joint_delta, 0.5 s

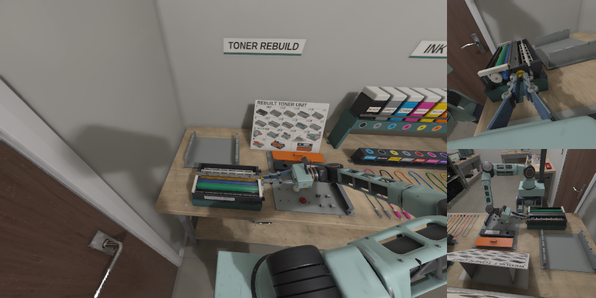R joints 77 79 54 99 3 69 56, 417 -29 964, -1 96 -28, 100 1 0, 11. Torso joints 420. Base. Camera 1 142 1560, 71 6 -70, 8 -100 0

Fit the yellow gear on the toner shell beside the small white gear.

R498503499495500504499515 B500500500
